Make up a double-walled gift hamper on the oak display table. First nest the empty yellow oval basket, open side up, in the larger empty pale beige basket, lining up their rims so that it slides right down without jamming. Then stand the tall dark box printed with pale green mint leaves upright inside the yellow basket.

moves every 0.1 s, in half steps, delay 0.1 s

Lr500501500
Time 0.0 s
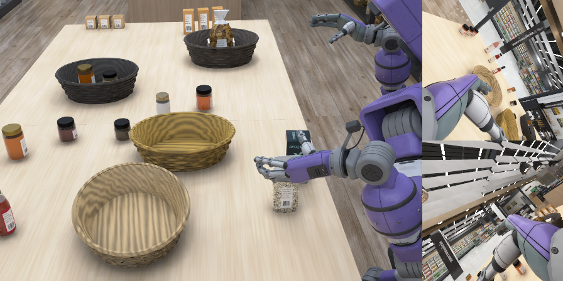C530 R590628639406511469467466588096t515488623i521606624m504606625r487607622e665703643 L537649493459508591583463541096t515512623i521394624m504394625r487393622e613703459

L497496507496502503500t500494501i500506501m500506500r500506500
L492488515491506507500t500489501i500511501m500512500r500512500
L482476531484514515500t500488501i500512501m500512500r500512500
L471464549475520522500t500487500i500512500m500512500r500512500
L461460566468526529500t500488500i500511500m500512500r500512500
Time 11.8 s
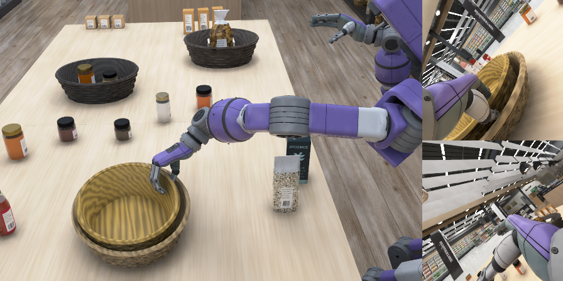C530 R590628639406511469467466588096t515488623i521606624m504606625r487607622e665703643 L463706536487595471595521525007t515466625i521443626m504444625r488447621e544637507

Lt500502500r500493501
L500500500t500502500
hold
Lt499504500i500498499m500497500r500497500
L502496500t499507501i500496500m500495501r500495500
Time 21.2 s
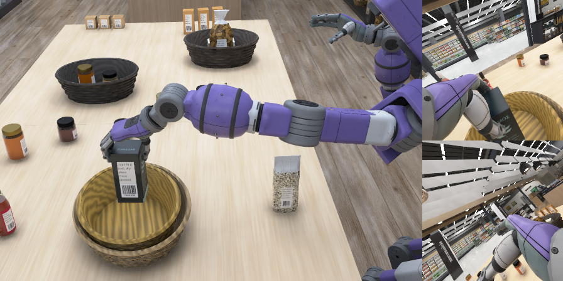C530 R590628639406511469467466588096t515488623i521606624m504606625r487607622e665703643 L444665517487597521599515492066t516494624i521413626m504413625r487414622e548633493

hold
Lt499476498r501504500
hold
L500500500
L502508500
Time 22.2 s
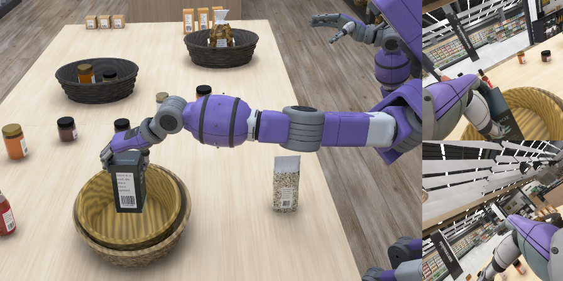C530 R590628639406511469467466588096t515488623i521606624m504606625r487607622e665703643 L444674516486597520598516493066t515494624i521413626m504413625r488414622e548636492

L500556500
L502548500
L502534500500500502500
L500522500t501475497
L500512500
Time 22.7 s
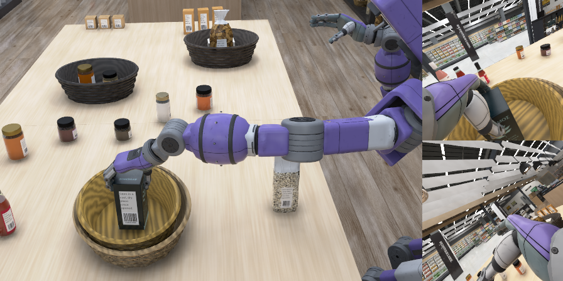C530 R590628639406511469467466588096t515488623i521606624m504606625r487607622e665703643 L444686516485597521598516493066t515494624i521413626m504414625r488414622e548641489

L500506500
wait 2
L500500500t500488500i500506500m500504500r500502500
Lt499500500i500501500m500501500r500501500
L500498500t500501500i500499500m500499500r500499500
Lt500501500i500498500m500498500r500498500
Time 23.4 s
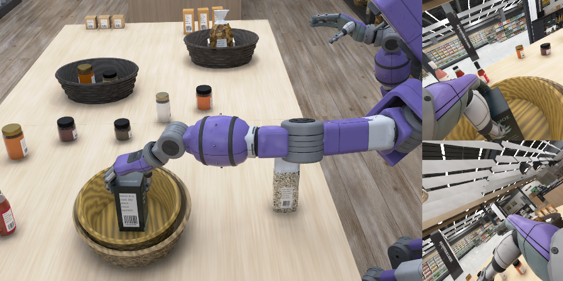C530 R590628639406511469467466588096t515488623i521606624m504606625r487607622e665703643 L444688516485597521598516493067t515495624i521413626m504413626r488414622e548642489

L500498500t500501500i500497500m500497500r500497500
L500494500t500499500i500499500m500499500r500498500
L500482500t500506500i500494500m500494500r500493500
L500466500t500511500i500489500m500489500r500489500
L502448500t500515499i500486499m500485500r500488500
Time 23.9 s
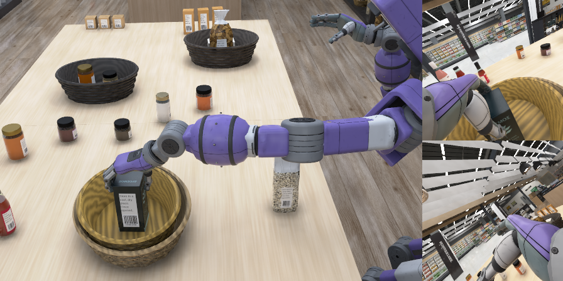C530 R590628639406511469467466588096t515488623i521606624m504606625r487607622e665703643 L444686516485597521598516493074t515498624i521409626m504409626r488409622e548641489

L506434499m500489499r500491500
L518420501r500493500
L535414501
L557422500
L573434499i500498499
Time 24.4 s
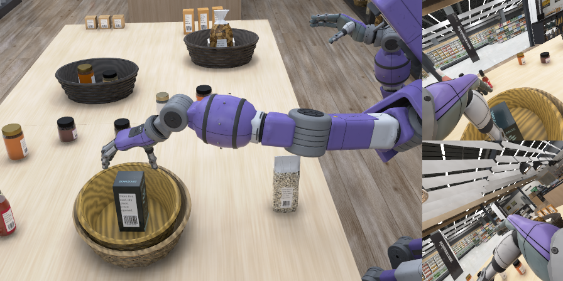C530 R590628639406511469467466588096t515488623i521606624m504606625r487607622e665703643 L448668516485597521598517493096t515512623i521396625m504394625r488394622e551635486

L583450502
L583466502
L575480503
L563486503
L540492500
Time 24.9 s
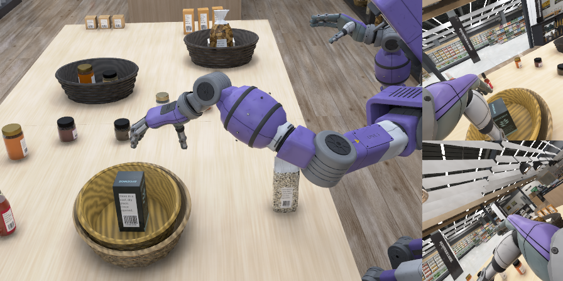C530 R590628639406511469467466588096t515488623i521606624m504606625r487607622e665703643 L468655516484596521598518493096t515512623i521398625m504394625r488393622e559645470

L524496500
hold
hold
hold
hold
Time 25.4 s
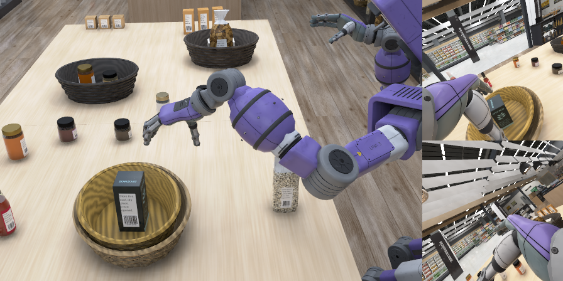C530 R590628639406511469467466588096t515488623i521606624m504606625r487607622e665703643 L474654516485597521598517493096t515512623i521398625m504394625r488393622e559650468

hold
hold
hold
hold
hold
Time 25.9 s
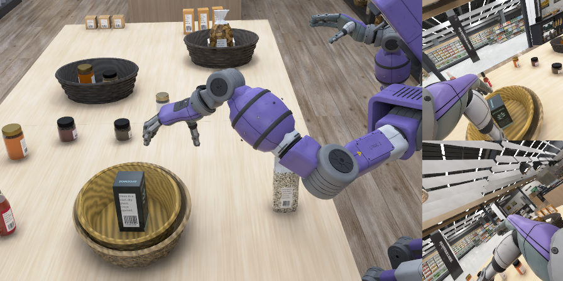C530 R590628639406511469467466588096t515488623i521606624m504606625r487607622e665703643 L474654516485597521598516493096t515512623i521398625m504394625r488393622e559649468

hold
hold
hold
hold
hold
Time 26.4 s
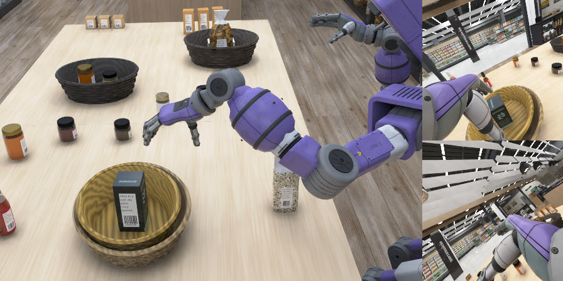C530 R590628639406511469467466588096t515488623i521606624m504606625r487607622e665703643 L474654516485597521598516493096t515512623i521398625m504394625r488393622e559649468

done
